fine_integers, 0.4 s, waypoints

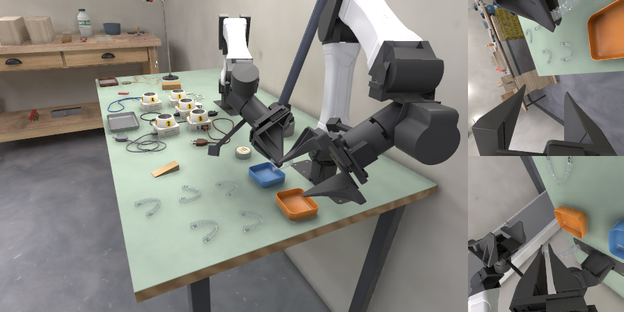R 225 330 108, -31 84 -44, -26 -52 -82, 10. L 251 430 138, 77 -23 -59, -43 49 -76, 72. Camera 538 780 420, -37 -79 -48, -91 42 1
22475,32982,10780,-20568,824,4929,980,25071,42974,13766,-10424,20886,-8123,7198

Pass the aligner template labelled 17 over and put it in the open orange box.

20033,36534,9461,-21732,1699,5506,603,19915,51308,13537,-11596,20675,-4431,7498
